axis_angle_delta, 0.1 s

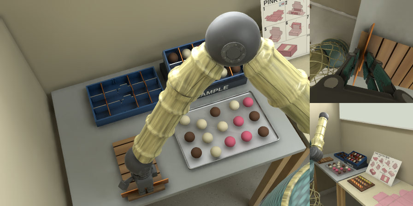R 542 164 910, 0 1 -100, 89 -47 -1, 22. Base. Camera 180 387 2100, 41 -35 -84, -72 -69 -6

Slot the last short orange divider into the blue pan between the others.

position: 0.0 0.0 0.0; rotation: 0.01 0.02 -1.00 0.5; gripper: 0.0
base: 0.0 0.0 0.0
